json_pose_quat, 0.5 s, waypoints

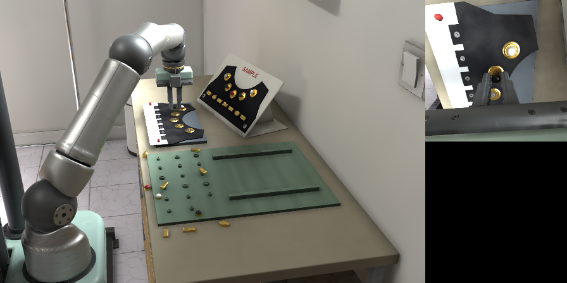R 379 511 48, 0 0 -100, 100 0 0, 15. Camera 213 -959 671, 17 87 -45, 98 -19 0
{"arm": {"position": [0.379, 0.511, 0.048], "rotation": [0.001, -0.709, -0.706, 0.000], "gripper": 0.015}}

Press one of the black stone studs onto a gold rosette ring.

{"arm": {"position": [0.379, 0.511, 0.028], "rotation": [0.001, -0.709, -0.706, -0.001], "gripper": 0.000}}
